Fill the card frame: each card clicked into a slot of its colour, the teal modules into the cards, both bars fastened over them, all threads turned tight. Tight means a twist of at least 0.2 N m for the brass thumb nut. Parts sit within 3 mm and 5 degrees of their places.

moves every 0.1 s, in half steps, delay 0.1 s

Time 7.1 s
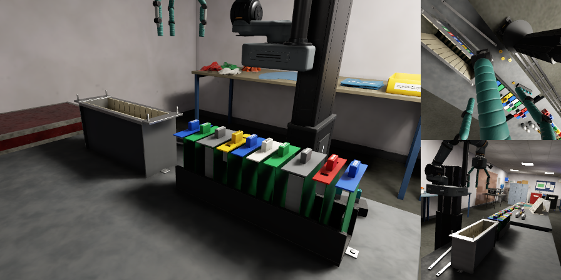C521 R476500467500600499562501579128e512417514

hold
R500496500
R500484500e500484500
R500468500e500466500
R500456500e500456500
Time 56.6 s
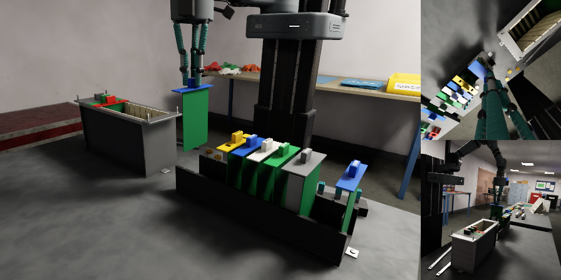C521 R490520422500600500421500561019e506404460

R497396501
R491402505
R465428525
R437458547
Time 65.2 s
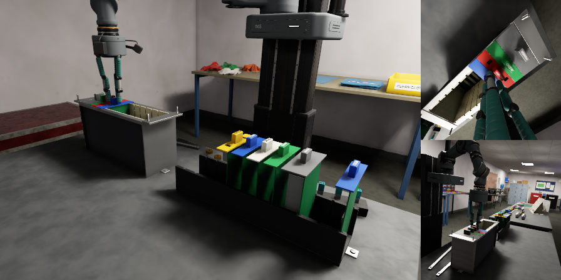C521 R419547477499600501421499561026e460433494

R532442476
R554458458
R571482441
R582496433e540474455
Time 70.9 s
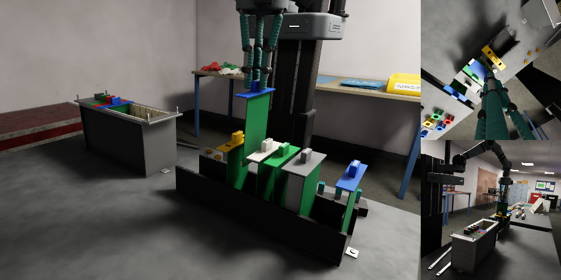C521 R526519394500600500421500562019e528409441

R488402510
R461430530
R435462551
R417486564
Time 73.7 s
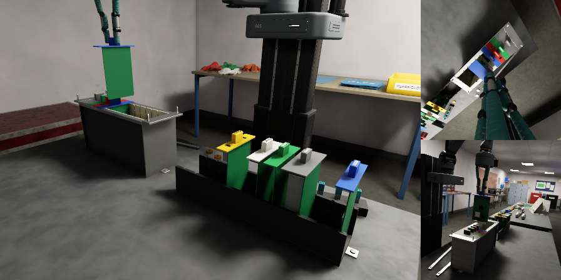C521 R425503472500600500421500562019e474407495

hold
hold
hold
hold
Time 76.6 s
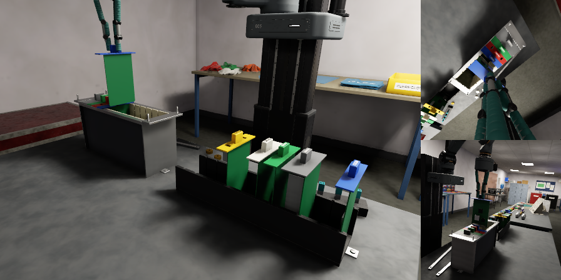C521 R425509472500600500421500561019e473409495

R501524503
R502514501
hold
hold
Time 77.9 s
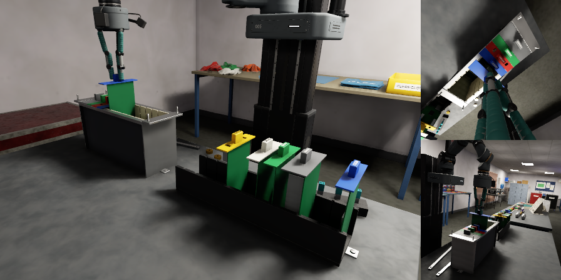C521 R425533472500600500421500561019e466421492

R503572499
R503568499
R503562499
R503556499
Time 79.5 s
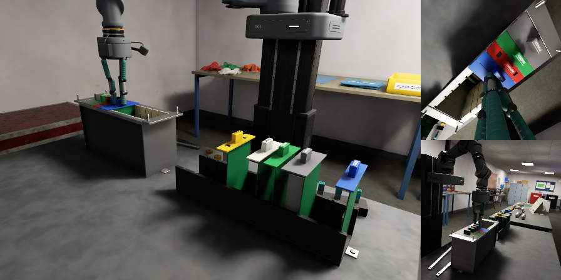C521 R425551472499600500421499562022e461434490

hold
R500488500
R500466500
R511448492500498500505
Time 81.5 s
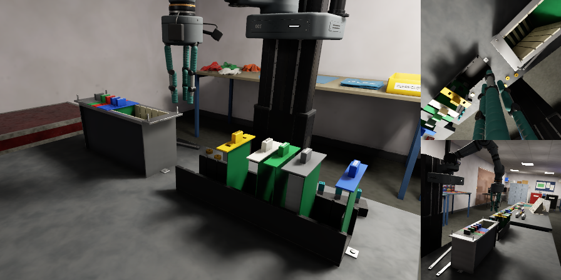C521 R486538425500600500421499562032e499415454

R581500435
R581500435
R581500435
R573506442
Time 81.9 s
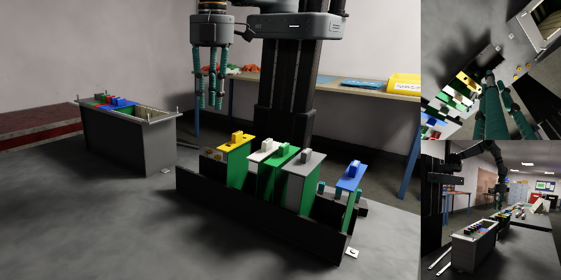C521 R506538410500600500421500562032e515417442

R561514452
R541520467
R519524485
R504520497
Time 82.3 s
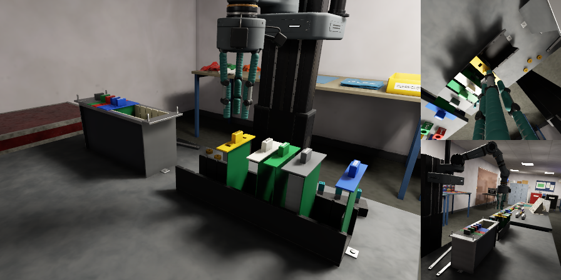C521 R518541400500600501421499562032e522421435

R498512499
hold
hold
hold
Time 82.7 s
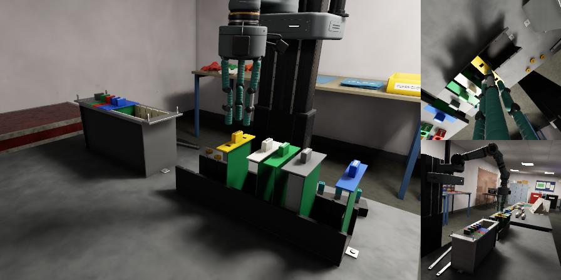C521 R518544400500600500421500562032e522423435

R498520499
R496540498
R498548499
R498542499
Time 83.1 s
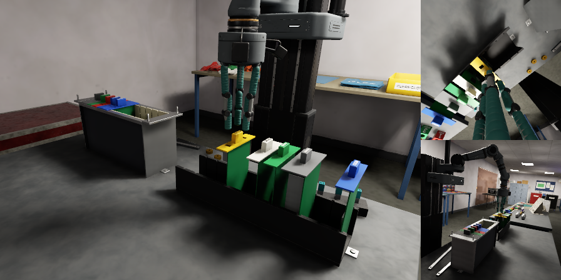C521 R518548400500600500421500561032e522426433

R500524500
hold
hold
R500500500500500500468
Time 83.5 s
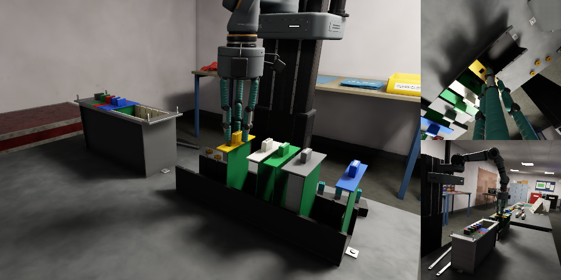C521 R518554400500600500421500562032e521430431

hold
hold
hold
hold
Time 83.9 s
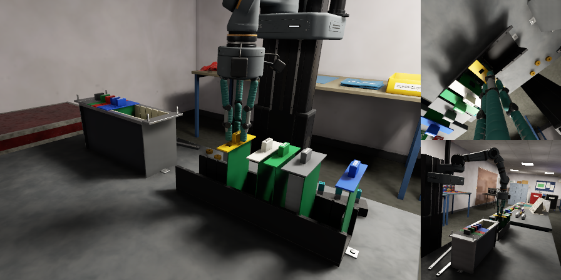C521 R518554400500600500421500562021e521430431

hold
hold
hold
R500494500
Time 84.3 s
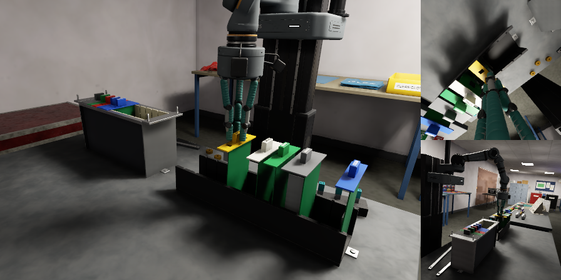C521 R518554400500600500421500562020e521430431

R500470500
R500440500
R500412500
R500396500
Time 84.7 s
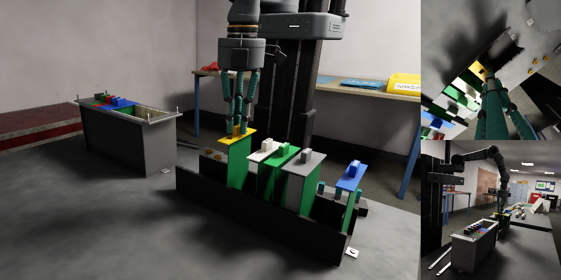C521 R518547400500600500421500562019e522425433

R500390500500500500500
R500390500
R498390499
R498392499
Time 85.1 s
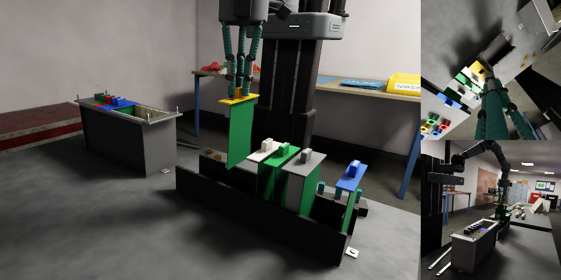C521 R518521400500600500421500562019e523406445

R491394505e501458547
R480406514
R453438537
R427470558
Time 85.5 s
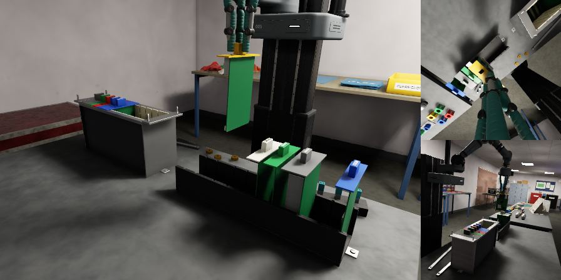C521 R515499403500600499421500561019e522398456

R413492569
R412498570
R416500568
R416498568
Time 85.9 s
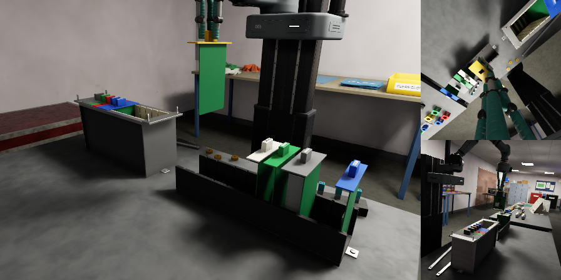C521 R498498415500600500421501561019e514395464

R416498568
R415500570
R415500570
R416500568
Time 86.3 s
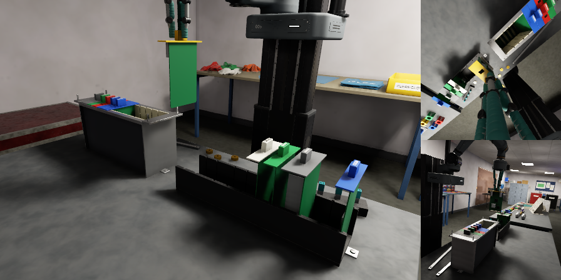C521 R479498430500600500421500562019e505395474

R416498568
R416498568
R416500568
R413500569
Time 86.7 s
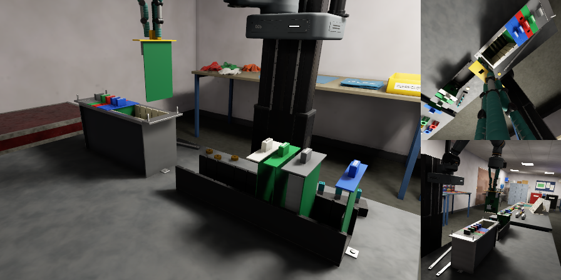C521 R460497445500600500421500561019e495396482

R413500569
R416500566
R424504561
R434510552
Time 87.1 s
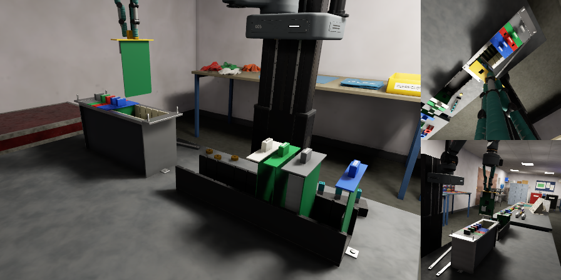C521 R439498461500600500421500562019e482401491

R459522533
R482530514
R497524501
R503512499500500500500
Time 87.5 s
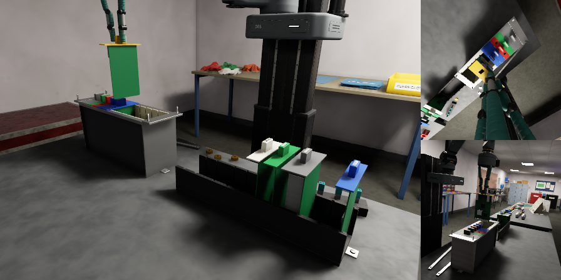C521 R431502467500600500421500562019e478404493

R503504499
R500502500
hold
hold
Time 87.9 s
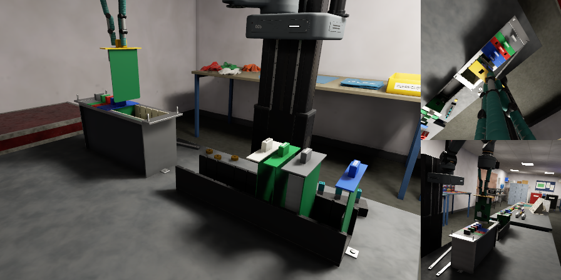C521 R431504467500600500421500562019e478405493

hold
hold
R500516500
R498532499501498498500
R498534499
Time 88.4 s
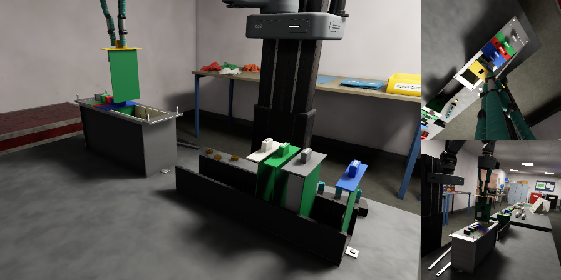C521 R431507467500600500421500562019e476407492

R498526499
R502522501
R501518503
R500510500
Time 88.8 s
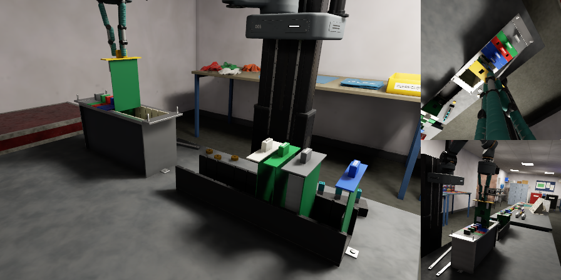C521 R431512467501600501421500561019e475409491

R500504500
hold
hold
hold
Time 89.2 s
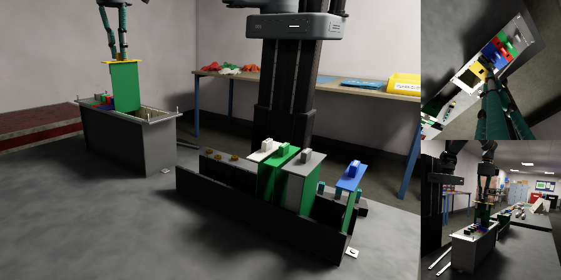C521 R431514467501600500421500561019e474409491

hold
R500524500
R501550498e484528497
R501570498
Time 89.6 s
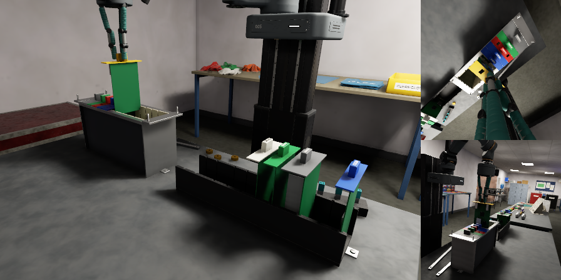C521 R431517467501600500421500561019e473412490

R500580500500500500500
R502586501
R503584499
R502576501
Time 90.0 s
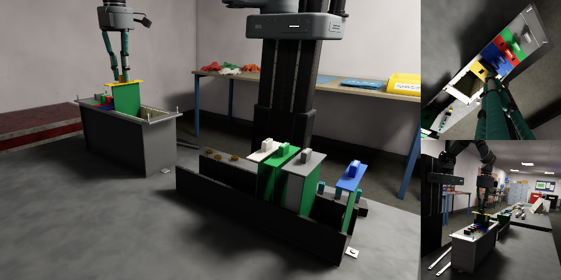C521 R431533467500600501421500561019e468420488

R501568498
R501554498
R503540499
R503532499
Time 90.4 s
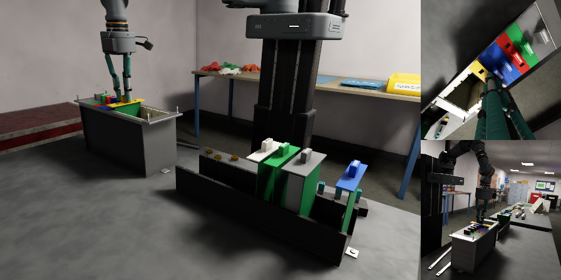C521 R431549467501600501421500561019e464432485

R503528499
R504524497
hold
hold
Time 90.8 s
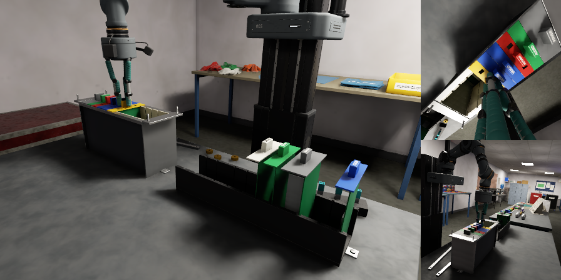C521 R431551467501600501421500561019e463433485

R504508497
R504496497
R504494497
hold
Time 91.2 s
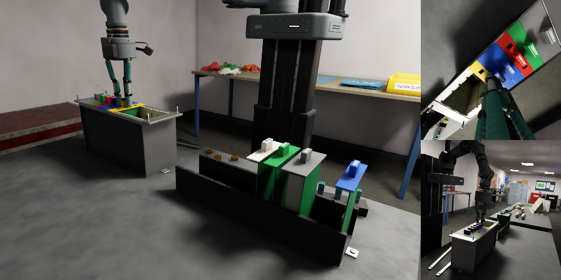C521 R431551467501600501421500561019e463432485

hold
R504494497502498501510
R504494497502498501507
hold
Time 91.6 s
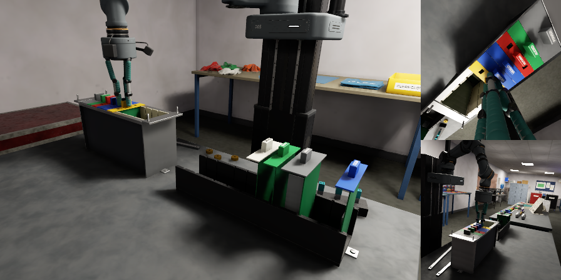C521 R431551467500600501421500561021e464432485

R502496496500500500500
R498484499
R498460499
R513444491500500500505
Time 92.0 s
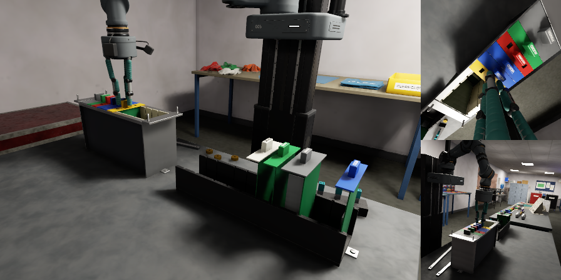C521 R431548467500600501421499561027e465429485

R536446473
R558462455
R576482439
R585496430
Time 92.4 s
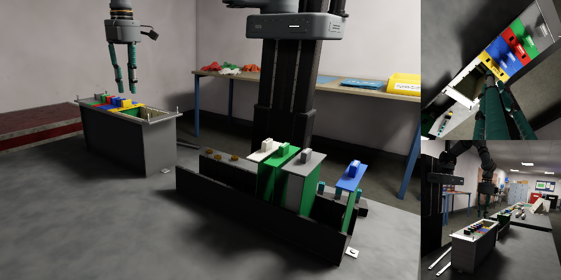C521 R438538461500600501421499561031e470421483

R586500429e549486450
R587500431
R585500435
R587500431
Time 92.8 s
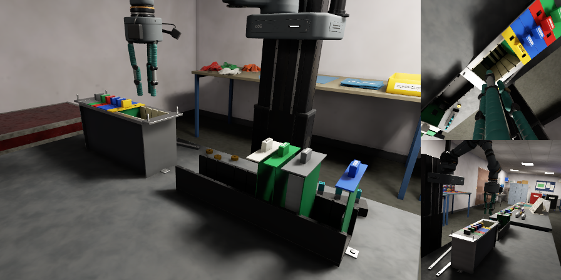C521 R457538446500600501421499561031e481417471

R588502430
R587500431
R587500431
R587500431498500499500
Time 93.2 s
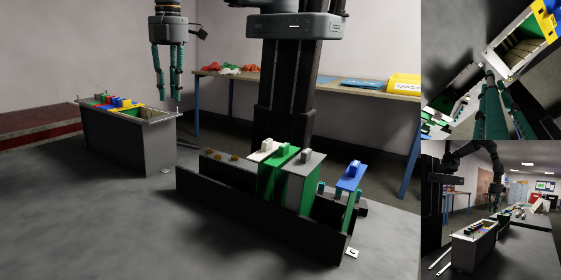C521 R479538430500600501421499561031e496415456

R585500430
R585500430
R585500430500500500500
R587500431
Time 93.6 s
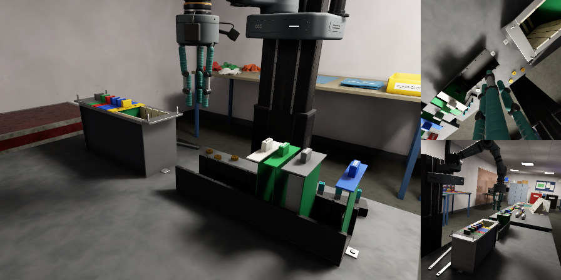C521 R496538417500600501421500561031e506416448

R587500431
R586500429
R586500429
R585502430497500501500
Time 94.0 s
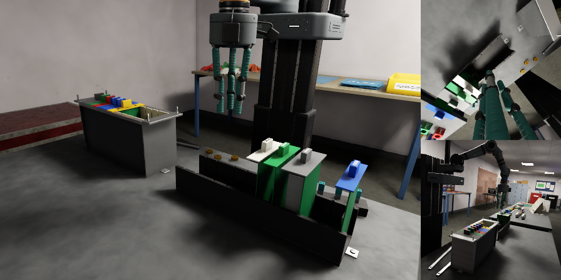C521 R515538402500600501421499561031e521418437

R585502430
R580504437
R569510445
R548518461
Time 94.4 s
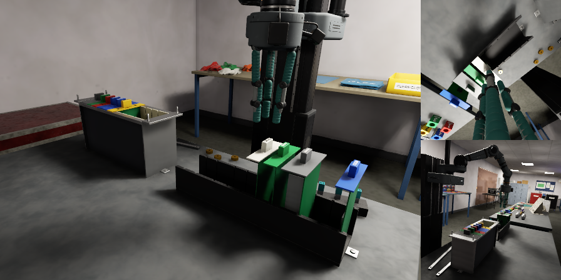C521 R534538387500600501421499561031e534423428

R520524481
R504522495
R498514499498502499500
hold
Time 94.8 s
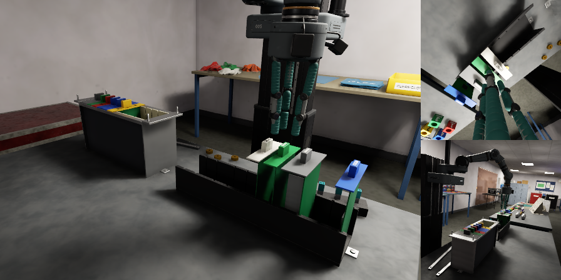C521 R541543382500600501421499562031e539428424

hold
hold
hold
R501520503
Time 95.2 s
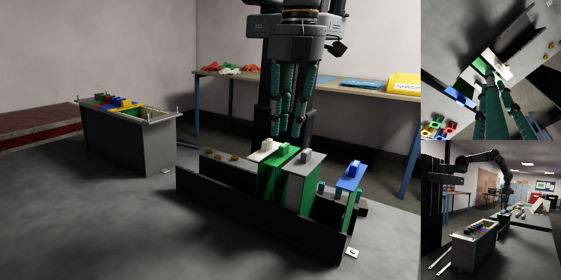C521 R541544382500600500422500562031e539429424

R503542504
R502548501e499538493
R501542498
R500524500
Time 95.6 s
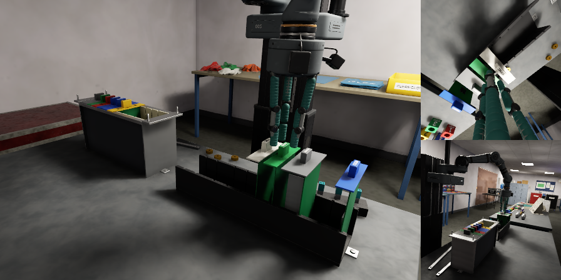C521 R541551382500600500422500562031e539434422

hold
hold
R500500500500500500468
hold
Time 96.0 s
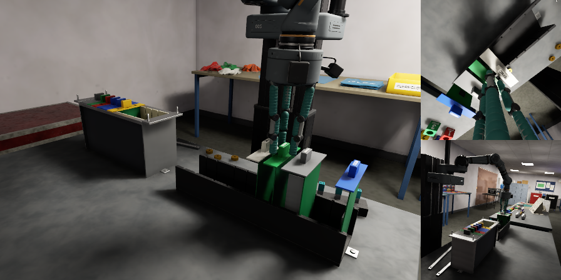C521 R541554382500600500422500562032e539437422

R500500500
hold
hold
hold
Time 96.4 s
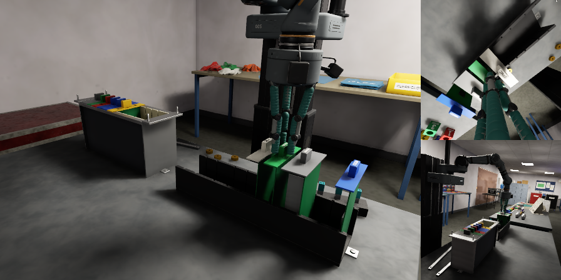C521 R541554382500600500422500562021e539437422

hold
hold
R500494500
R500470500
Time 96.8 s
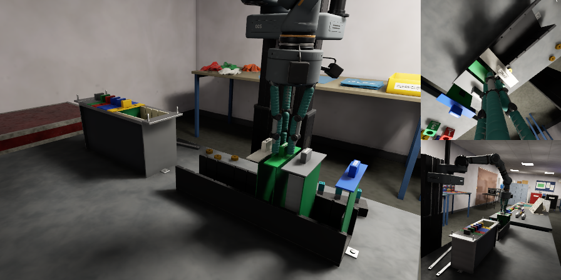C521 R541554382500600500422500562020e539437422

R500440500
R500414500
R500398500500500500500
R500392500
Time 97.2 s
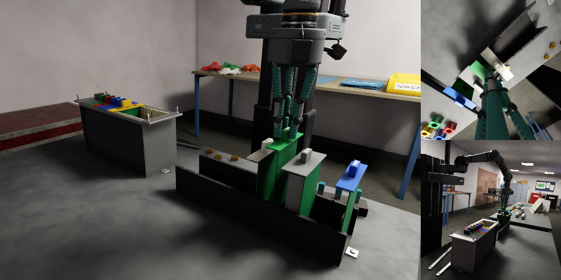C521 R541542382500600500422500562019e539428425

R500390500
R500392500
R498392499
R491396505
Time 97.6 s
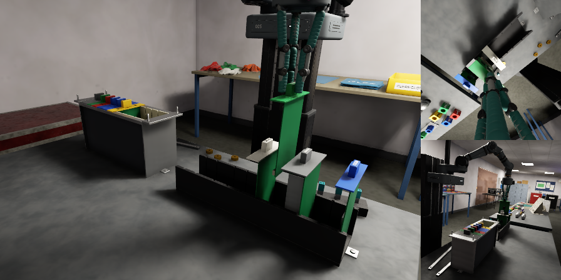C521 R541518382500600499421501562019e539413432

R480404514
R454436535
R428470556
R414490567
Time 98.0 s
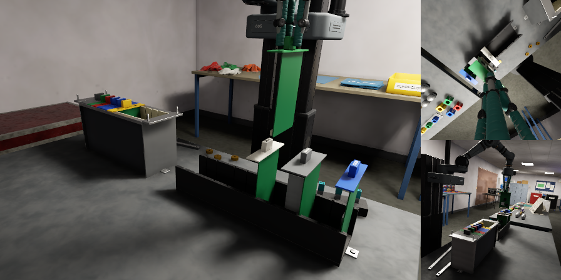C521 R536499386500600499421500562019e536403441

R413496569
R417500569
R417500569
R416500568
